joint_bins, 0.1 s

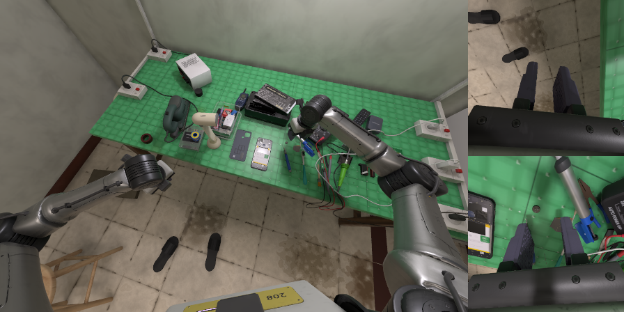R joints 49 50 -54 95 64 -91 30, 536 -332 76, 5 2 -100, 10 -99 -1, 37. L joints 57 51 -72 131 57 -101 114, 401 221 119, 17 13 -98, 64 -77 1, 24. Torso joints 261. Camera 218 -9 667, 40 -6 -92, -15 -99 0

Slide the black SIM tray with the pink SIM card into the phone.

130 126 128 121 128 129 120 100 128 128 128 128 128 128 128 64 128
